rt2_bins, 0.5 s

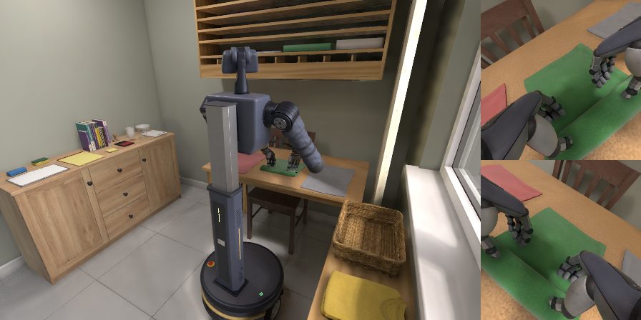R 500 -59 74, -31 17 -94, 93 28 -25, 40, tips 15 20 124, 21 74 126, 4 74 126, -13 74 122, -28 75 110. L 486 73 74, -26 -23 -94, -97 7 25, 39, tips 15 -20 124, 21 -73 125, 4 -74 126, -13 -74 122, -28 -75 110. Base. Camera -924 -710 788, 74 55 -39, 59 -81 -3

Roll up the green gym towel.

0 128 128 137 132 93 128 147 128 128 128 128 128 128 128 128 128 128 128 128 128 128 128 128 127 136 130 94 128 149 128 128 128 128 128 128 128 128 128 128 128 128 128 128 128 128 128 128
